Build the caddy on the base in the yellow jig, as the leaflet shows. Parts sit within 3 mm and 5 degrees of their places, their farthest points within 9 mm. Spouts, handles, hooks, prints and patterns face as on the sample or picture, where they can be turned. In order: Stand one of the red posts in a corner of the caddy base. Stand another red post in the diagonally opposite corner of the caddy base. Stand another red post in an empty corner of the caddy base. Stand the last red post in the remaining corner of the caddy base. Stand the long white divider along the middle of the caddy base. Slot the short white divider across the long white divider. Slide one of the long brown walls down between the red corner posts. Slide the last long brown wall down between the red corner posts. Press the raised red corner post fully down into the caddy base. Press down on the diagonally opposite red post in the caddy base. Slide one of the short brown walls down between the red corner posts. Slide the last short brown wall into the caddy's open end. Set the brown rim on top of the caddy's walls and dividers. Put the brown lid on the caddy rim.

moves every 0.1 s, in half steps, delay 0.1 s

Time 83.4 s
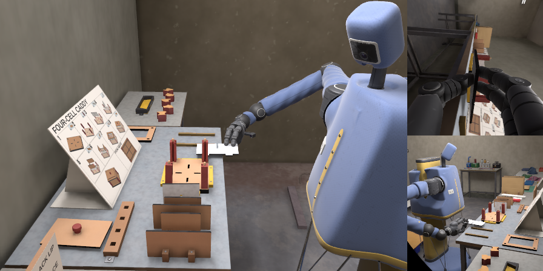C524 R530657575473502404500400498000t500489676i515511678m485510678e664606675

R483444503530484495500
R482450504532482498500
R482452504532482498500
R481452502534482499500
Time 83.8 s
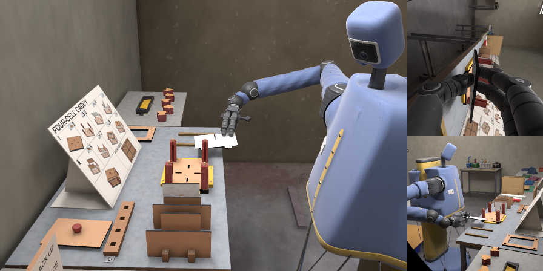C524 R527646577483523404498403477000t500489676i515511678m485510678e658604676

R481454502533480501500
R481454502532480503500
R480456499532480503500
R481458497531480505500
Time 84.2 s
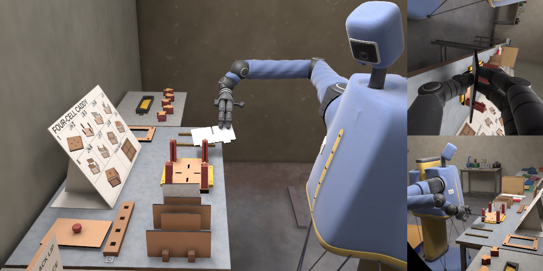C524 R523637578495545411503411455000t500489676i515511678m485510678e643600679

R479462496531478505500
R479466494530478506500e400454499
R476468490529476508500e398446493
R476468490529474510500e401440488
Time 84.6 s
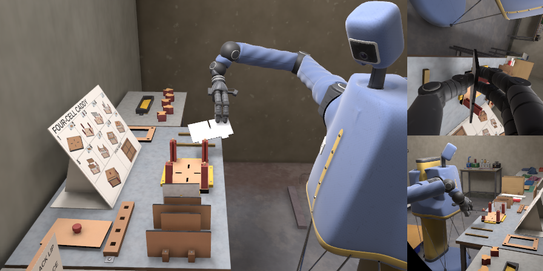C524 R519630578505563423514423438000t500489676i515511678m485510678e622593680

R476472486526472511500e407438484
R476476486523472512500e418436481
R474478485521472511500e426430478
R475482483521472513500e435426474
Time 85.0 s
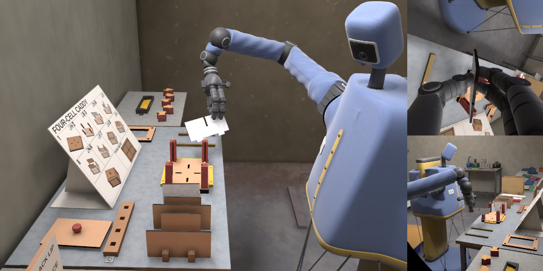C524 R514625577513577437533437429000t500489676i515511678m485511678e603579677

R475484483520472514500e444422469
R473488482517470515500e453424469
R474490480514470516500e456428467
R475490478512470515500e461432467
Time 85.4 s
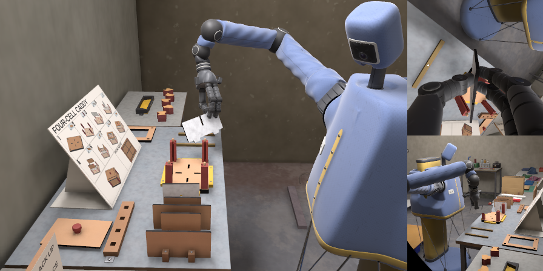C524 R508622574516586451553451431000t500489676i515511678m485511678e590563670

R475492478511470514500e466432465
R473494478510470516500e472432463
R473496478509468518500e476434463
R473496478507468517500e480442465
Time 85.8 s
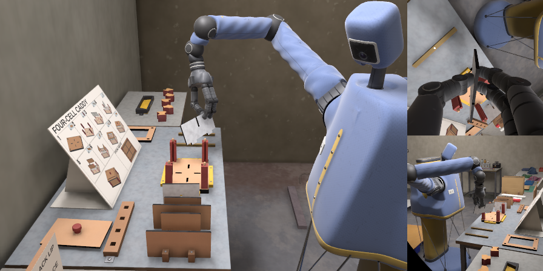C524 R503622570517591462572463442000t500489676i515511678m485511678e582547662

R474496476505468516500e478456469
R473496473504470518500e477472475
R475498469503470517500e475480478
R477500466503468517500
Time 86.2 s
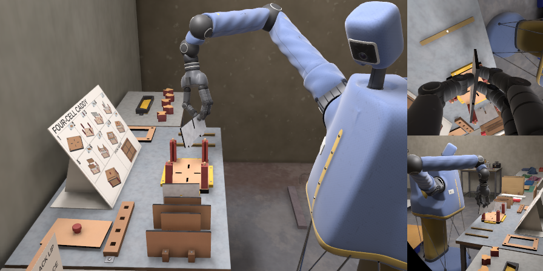C524 R496621566514594470588475460000t500489676i515511678m485511678e577536655

R475502461502468519500
R478504451500470518500
R480508438498470517500
R485514419497474514500e459494475
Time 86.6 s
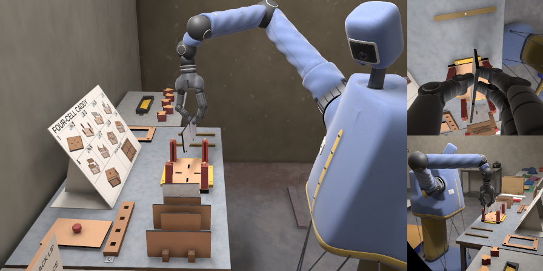C524 R491623558509596474597486482000t500489676i515511678m485511678e570533650

R493520402497480510500e448498469
R500522411498486508500e447514476
R501524431497490505500
R501524462
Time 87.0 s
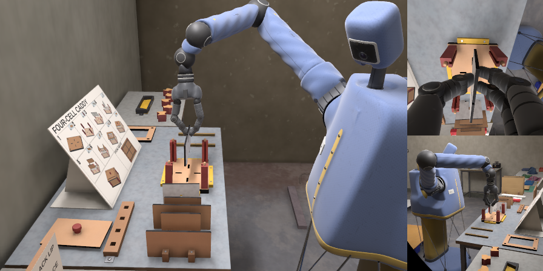C524 R488627540506597475600494498000t500489676i515511678m485511678e559532643

R502526483
R503524495499500502500
R504524497t500524488i500479490m500479490
hold
